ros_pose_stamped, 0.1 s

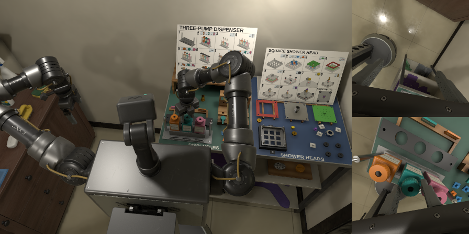R 498 -66 999, 0 1 -100, 58 -81 -1, 44. L 380 420 1166, 0 0 -100, 99 16 0, 110. Base. Camera -260 -150 2057, 58 11 -81, 11 -99 -6
right_pose: {position: {x: 0.4983, y: -0.0662, z: 0.9988}, orientation: {x: -0.952, y: -0.307, z: -0.002, w: 0.004}}
right_gripper: {position: 0.0443}
left_pose: {position: {x: 0.3803, y: 0.4202, z: 1.1659}, orientation: {x: 0.650, y: 0.760, z: 0.001, w: 0.000}}
left_gripper: {position: 0.1100}
base: {forward: 0.0000, left: 0.0000, turn_left: 0.000}

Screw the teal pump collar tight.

right_pose: {position: {x: 0.4985, y: -0.0659, z: 0.9997}, orientation: {x: -0.842, y: -0.539, z: -0.003, w: 0.000}}
left_pose: {position: {x: 0.3803, y: 0.4202, z: 1.1663}, orientation: {x: 0.650, y: 0.760, z: 0.001, w: 0.000}}
base: {forward: 0.0001, left: 0.0000, turn_left: 0.000}
